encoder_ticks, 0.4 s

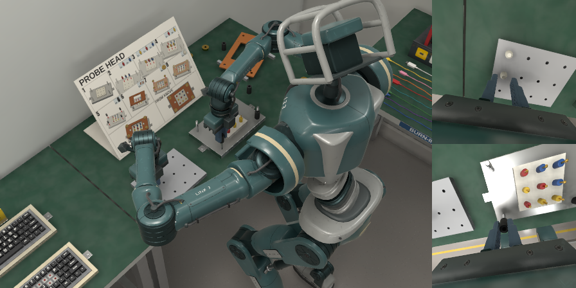R joints 86 -1 -89 100 -94 92 -79, 319 95 81, -1 1 -100, 1 -100 -1, 16. L joints 113 79 -123 120 -92 79 -141, 361 360 54, 0 0 -100, 0 -100 0, 28. Torso joints 329. Base. Camera -386 871 1357, 43 -45 -78, -74 -68 -1
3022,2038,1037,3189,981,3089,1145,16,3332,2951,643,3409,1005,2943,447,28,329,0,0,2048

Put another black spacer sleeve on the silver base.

2987,2038,992,3180,939,3053,1141,0,3332,2951,643,3408,1006,2943,446,28,328,0,0,2048
